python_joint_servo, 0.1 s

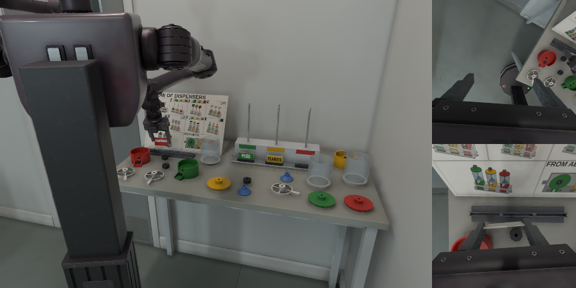R joints 75 21 -104 75 -59 -28 156, 577 -104 951, 34 -9 -94, -26 -97 0, 69. L joints 129 32 -130 82 -78 35 132, 559 250 1259, 0 -1 -100, 0 -100 1, 110. Torso joints 913. Base. Camera -769 -277 1491, 92 -6 -39, -8 -100 -2
right.servo_j([1.301, 0.362, -1.810, 1.303, -1.034, -0.490, 2.721])
right.gripper.move(0.069)
left.servo_j([2.250, 0.552, -2.267, 1.425, -1.365, 0.604, 2.305])
left.gripper.move(0.110)
torso.move(0.913)
base.move(0.000, 0.000, 0.000)

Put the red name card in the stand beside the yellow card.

right.servo_j([1.341, 0.550, -1.822, 1.543, -1.027, -0.507, 2.649])
right.gripper.move(0.066)
left.servo_j([2.250, 0.552, -2.268, 1.424, -1.364, 0.603, 2.304])
